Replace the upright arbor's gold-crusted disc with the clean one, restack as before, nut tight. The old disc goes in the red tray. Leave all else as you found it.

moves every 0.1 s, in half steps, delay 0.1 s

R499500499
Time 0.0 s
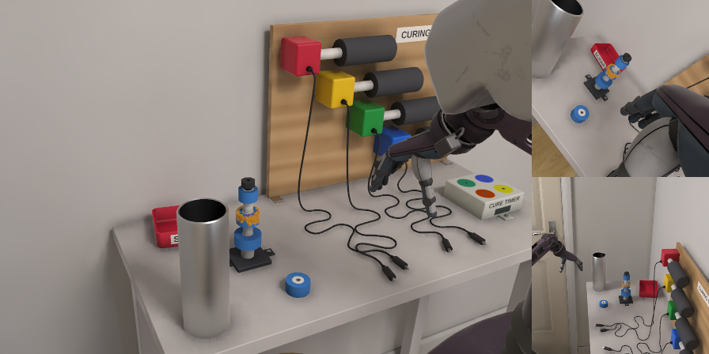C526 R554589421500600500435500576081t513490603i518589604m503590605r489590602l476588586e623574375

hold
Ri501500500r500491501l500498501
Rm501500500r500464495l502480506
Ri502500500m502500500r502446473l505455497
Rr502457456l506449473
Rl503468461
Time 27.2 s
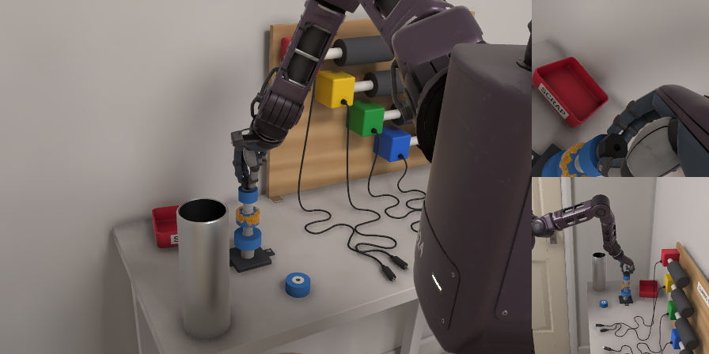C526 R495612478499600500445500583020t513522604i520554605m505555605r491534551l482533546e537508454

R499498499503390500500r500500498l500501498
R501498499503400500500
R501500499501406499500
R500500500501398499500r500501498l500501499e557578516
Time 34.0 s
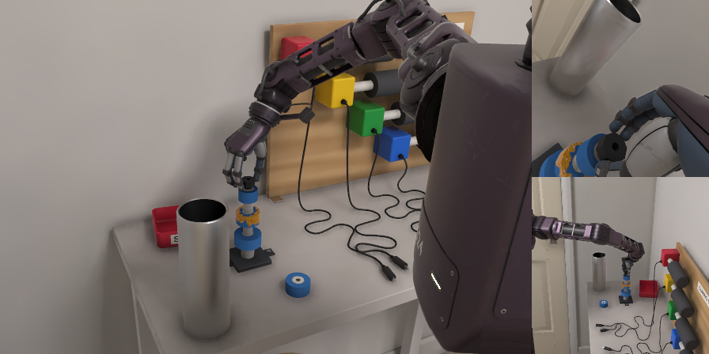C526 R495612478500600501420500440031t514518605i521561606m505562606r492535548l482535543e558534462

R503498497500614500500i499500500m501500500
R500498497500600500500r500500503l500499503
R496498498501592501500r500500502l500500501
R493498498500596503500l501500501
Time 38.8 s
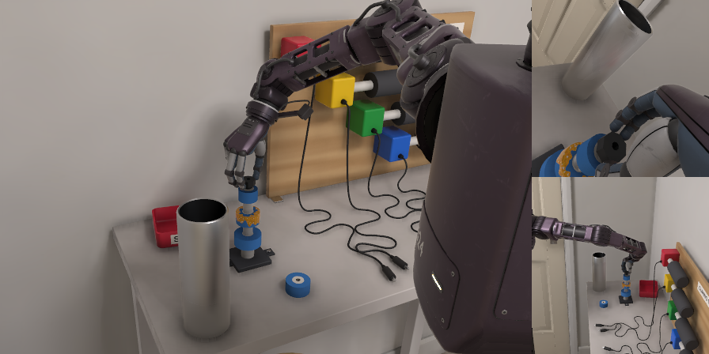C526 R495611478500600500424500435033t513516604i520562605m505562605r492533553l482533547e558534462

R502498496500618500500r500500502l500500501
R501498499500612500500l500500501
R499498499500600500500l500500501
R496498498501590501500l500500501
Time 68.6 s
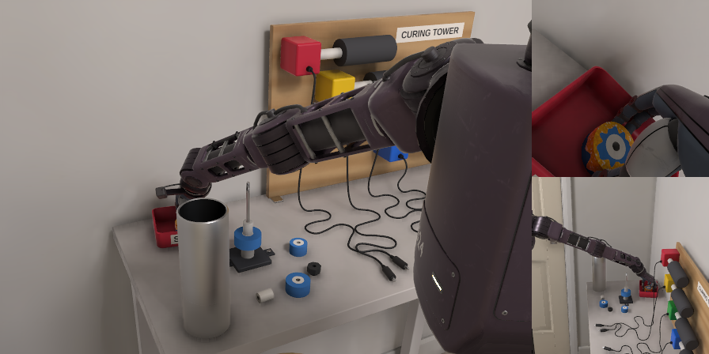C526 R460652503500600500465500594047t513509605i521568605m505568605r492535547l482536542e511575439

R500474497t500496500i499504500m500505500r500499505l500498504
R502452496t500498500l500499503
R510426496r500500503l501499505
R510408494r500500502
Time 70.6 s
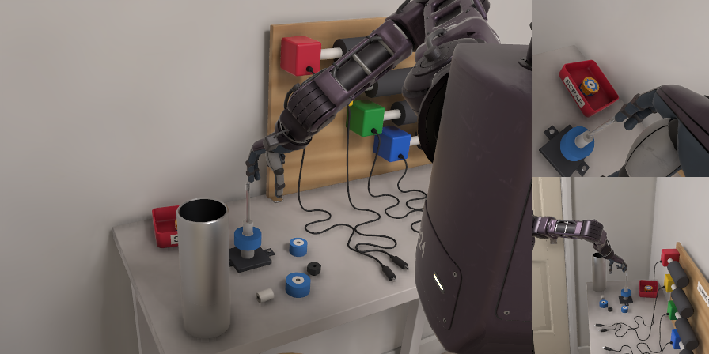C526 R508610463500600501437499578062t513502605i520577606m505576605r492534555l482533550e575525458

R554592452500488500500
R539602463500492500500
R524606476499494499500
R515606484
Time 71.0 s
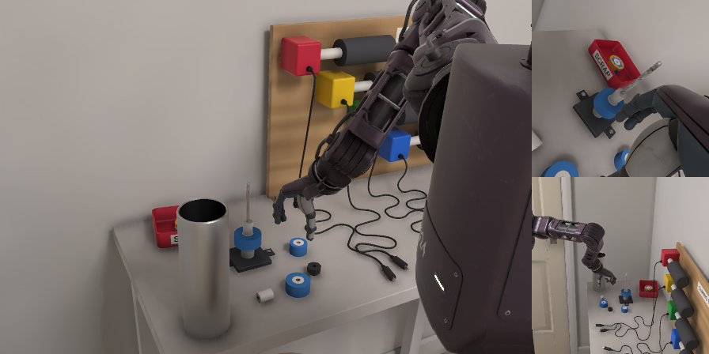C526 R519629454499600501432499573062t513502605i520577606m505576605r492534555l482533550e567534461

R506584492
R502558496
R500530497
hold
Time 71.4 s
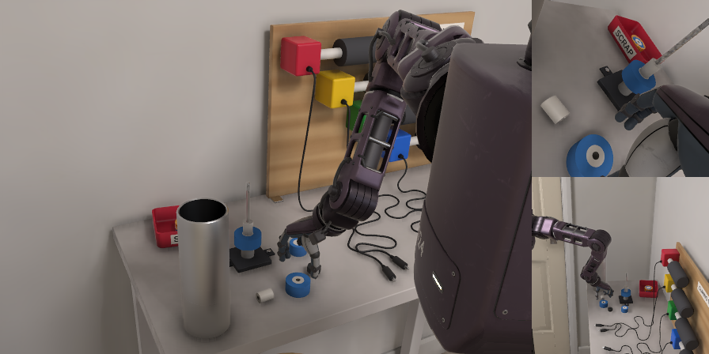C526 R520645453500600500431500573062t513502605i520577606m505576605r492534555l482533550e558544463

hold
hold
hold
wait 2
R497500500
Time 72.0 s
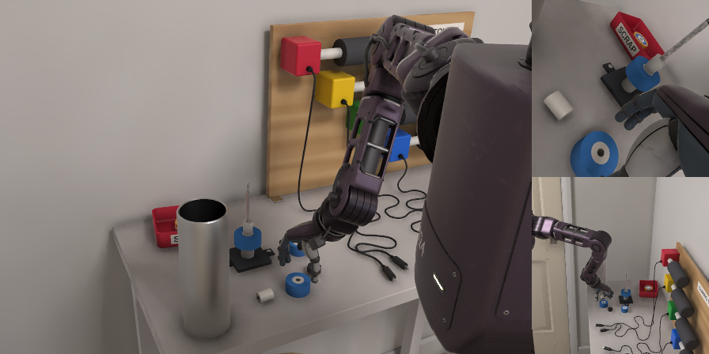C526 R520645453500600500431500573062t513502605i520577606m505576605r492534555l482533550e557544463

hold
hold
hold
R499514499t500502500m500498500
R499530499t500508500i500497500m500496500r500500499l500500499
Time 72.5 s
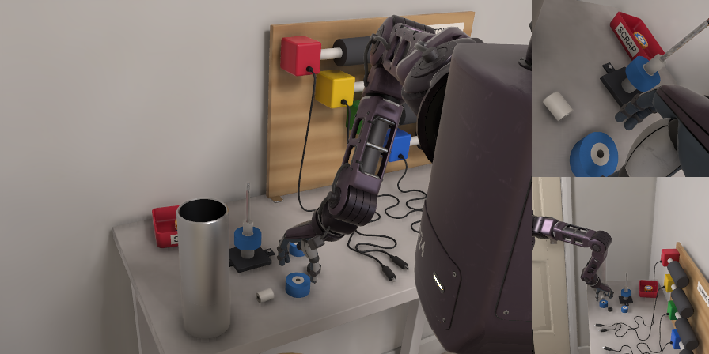C526 R520646453500600500431500573062t513502605i520577606m505576605r492534555l482533550e557544463

R499536499t500504500i500496500r499500500l500500501
R499530499l500500501
R500518497t500505500i500498500m500496500l501500500
R500506497t500499500m500500501l500500499
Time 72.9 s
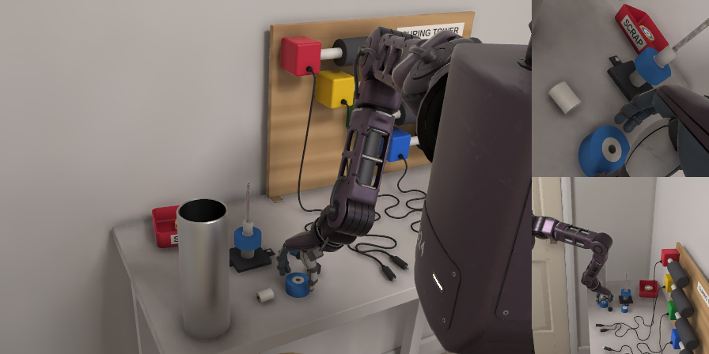C526 R520652453500600500431500573054t513507605i520573606m505573605r491534555l482533550e553548462

Rm500501500
Rt500504500i500496500m500495500
Rt500504500m500495500
Ri500496500m500495500
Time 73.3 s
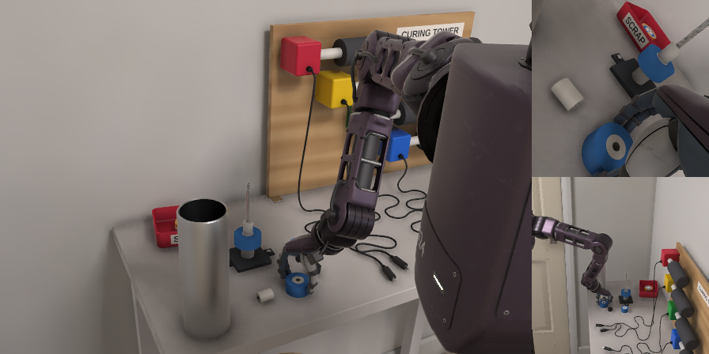C526 R520653453500600500431500573046t513510605i520570606m505568605r491534555l482533550e552549462

Rt500504500i500496500m500495500l500500501
Ri500495500m500495500
Rt500499500i500495500m500500499
Rt500502499i500499499m500498499l501500500
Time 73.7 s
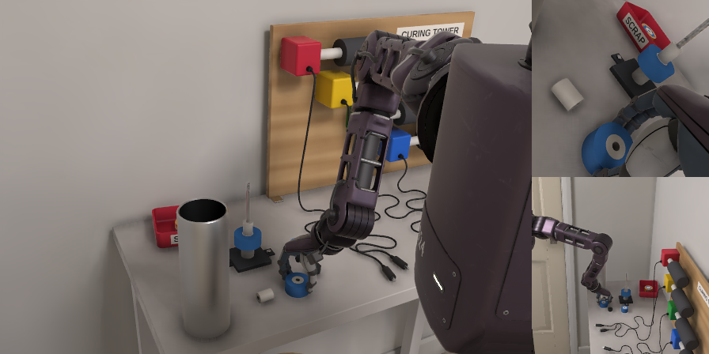C526 R520653453500600500431500573043t513511605i520566606m505566606r491534555l482533550e552549462

Rt500511499i500497500m500495499r501500499l501500498
Rt501519497i499494499m500492498r501500497
Rt501519497i499492499m500491498l501500498
Rt501519496i499490498m500489497l501500498
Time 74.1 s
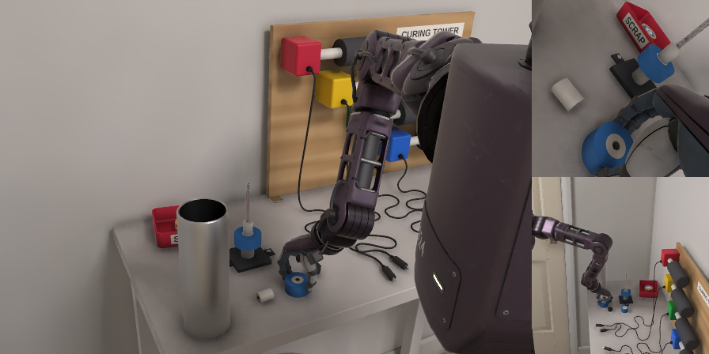C526 R520653453500600500431500573040t513513604i520566605m505565605r492534553l482533548e552549462

Rt501518497r500500498
Rr500500498l500500498
Rm500490498r499500498l500500498
hold
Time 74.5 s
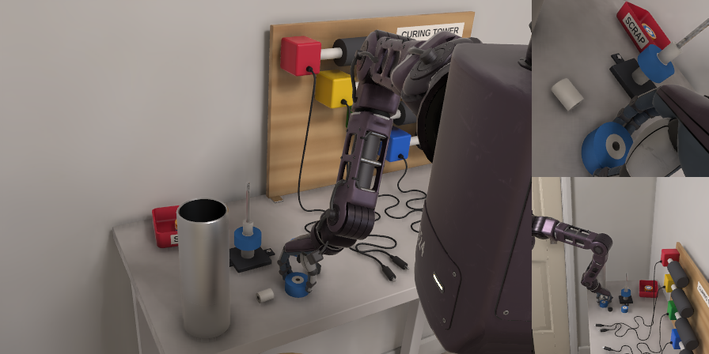C526 R520653453500600500431500573040t513512605i520565605m505564605r492534551l483533546e552549462

Rt501519497i499491499r500500498l500500498
R499488499
R499466499
R499442499r500501498l500501499
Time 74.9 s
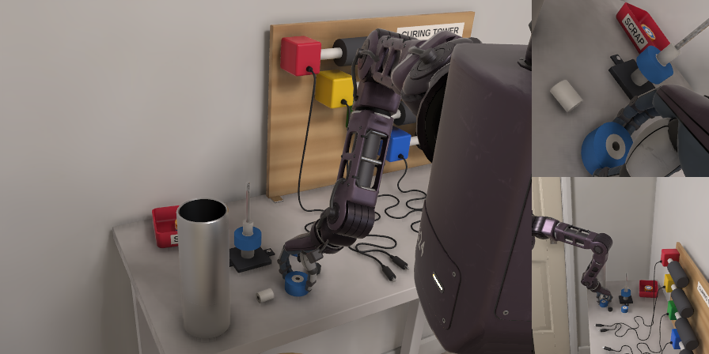C526 R520650453500600500431500573040t513512605i520565605m505564605r492534549l482533544e554547462

R499422499
R494410502
R488406508500502500500
R482408516500504500500
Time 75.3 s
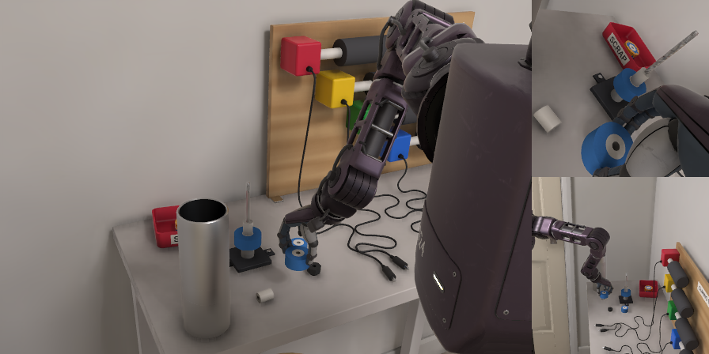C526 R519633454500600500432500573040t513512605i520565605m505564605r492534548l482534544e566535462

R475410523499508501500t501519496r499501499l500501499
R464412532499510501500
R454412541501512501500
R443416551501514501500
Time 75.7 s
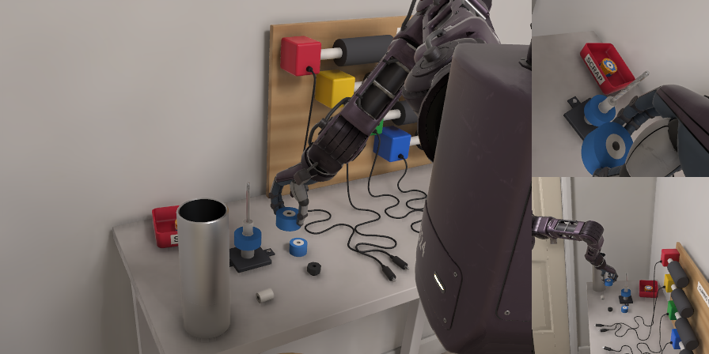C526 R514617460500600500436500577040t513512604i520565605m505564605r491535547l482535543e573527459

R437424559500516500500
R433436563500518500500
R433448563500518500500
R446476548500516500500
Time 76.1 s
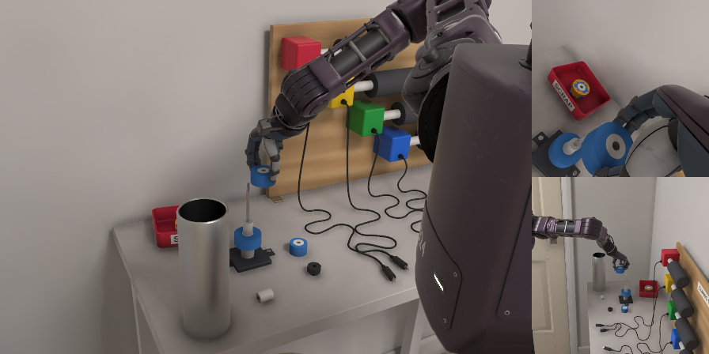C526 R501602472500600500445500583040t513512604i520565605m505564605r491535547l482535543e573523459

R467508529
R485524510
R496516501
R500504497
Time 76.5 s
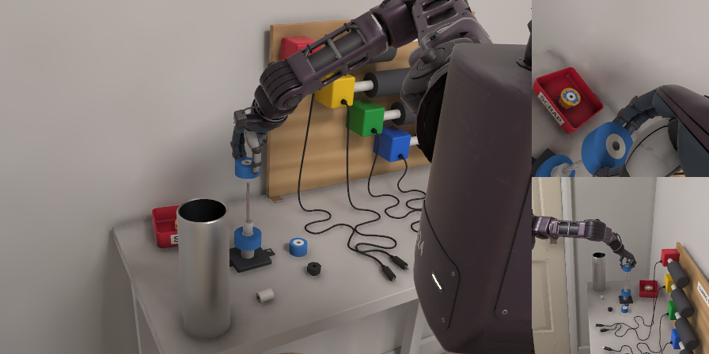C526 R495603478500600500449500586040t513512604i520565605m505564605r491535547l482535543e567527461

hold
hold
R501510499
R503520500
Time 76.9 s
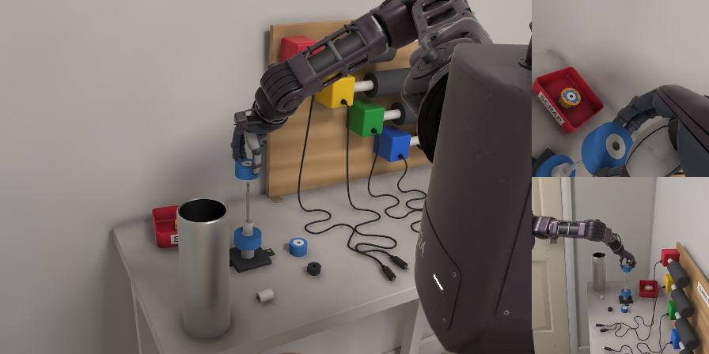C526 R495603478500600500449500586040t513512604i520565605m505564605r491535547l482535543e567527461

R501522499500502500500
R499518499
R499514499
R500512497
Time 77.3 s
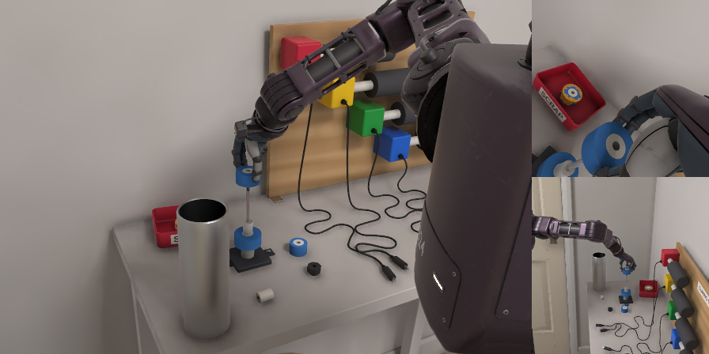C526 R496608478500600500450500587040t513512604i520565605m505564605r491535547l482535543e566528461

R500508497
hold
hold
hold
R500518497
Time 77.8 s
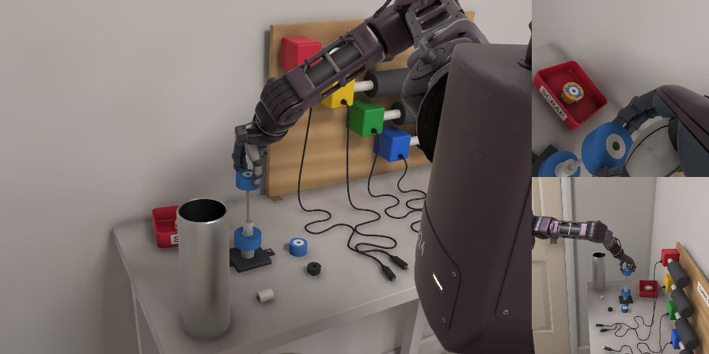C526 R496609478500600500450500587040t513512604i520565605m505564605r491535547l482535543e565529461

R500538497
R499554499
R499558499
R500560497
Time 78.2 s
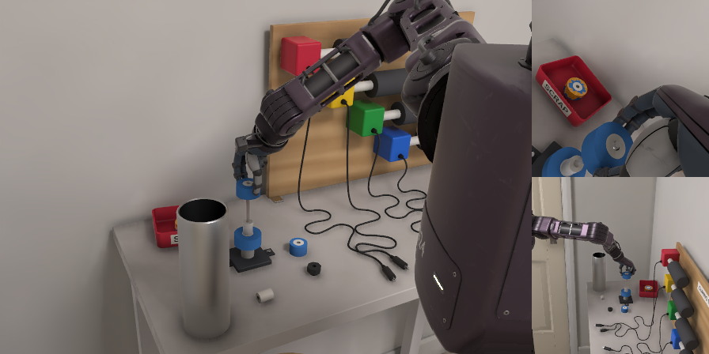C526 R496616478500600500450500587040t513512604i520565605m505565605r491535547l482535543e563532462

R500556497t501519497m500489497r500501500
R500546497
R499534499
R499518499
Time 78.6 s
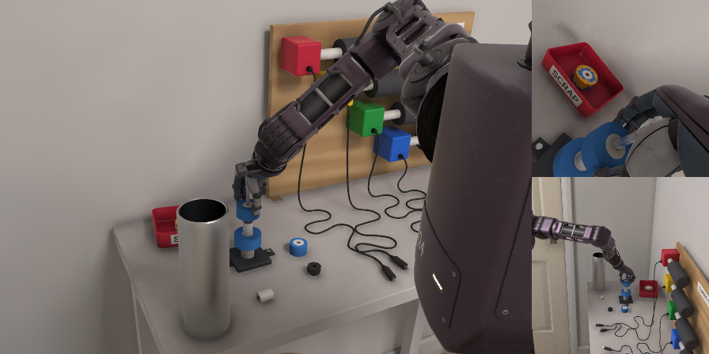C526 R496627478500600500450500587040t513512604i520565605m505564605r491536547l482535543e558537463

R500506497
hold
hold
hold
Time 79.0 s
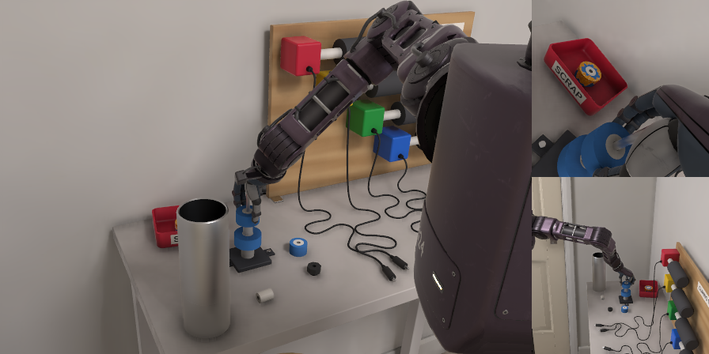C526 R496630478500600500450500587040t513512605i520565605m505564605r491536547l482535543e556539463

Rt501515498i499493499m500492498
R499496499t500505500i500498500m500497500
Rt500499500i500501500m500501500
Rt500497500i500503500m500503500
Rt500496500i500505500m500505500
R500496497t500499500i500502500m500503500r500500501l500500501
